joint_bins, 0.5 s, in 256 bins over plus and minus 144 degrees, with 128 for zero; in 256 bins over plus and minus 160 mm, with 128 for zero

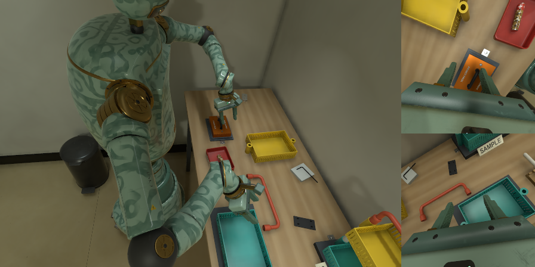R joints 52 70 -80 130 42 -81 -71, 434 -322 141, 63 -13 -77, -19 -98 1, 69. L joints 69 47 -94 121 75 -83 -146, 394 149 104, 22 -14 -96, -92 -36 -16, 54. Torso joints 390. Base. Camera 209 -665 861, 5 68 -73, 100 0 7

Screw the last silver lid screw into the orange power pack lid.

128 128 128 128 128 128 128 160 119 140 138 127 111 151 143 244 128 128 128 128
